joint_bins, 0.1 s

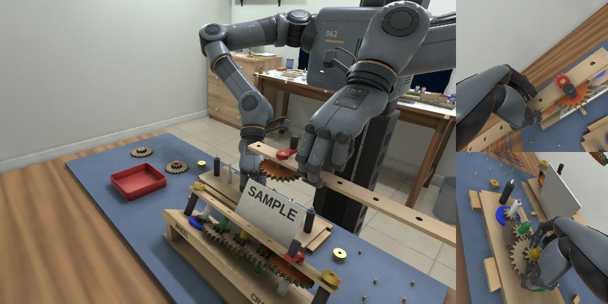R joints 70 53 -98 116 30 -39 66, 508 -1 854, 0 0 -100, 75 67 0, 16, tips 17 22 107, 26 66 108, 6 44 73, -13 40 65. L joints 81 81 -83 122 59 -59 71, 603 199 1046, 0 -1 -100, -100 0 0, 24, tips 17 -27 123, 25 -68 124, 6 -68 125, -14 -43 56. Torso joints 670. Camera 958 362 1260, -62 -64 -45, -73 68 3

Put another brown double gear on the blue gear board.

128 128 128 128 128 128 128 2 128 129 128 128 127 128 128 128 127 128 128 127 128 128 128 128 128 128 128 25 128 128 128 128 128 128 128 128 128 128 128 128 128
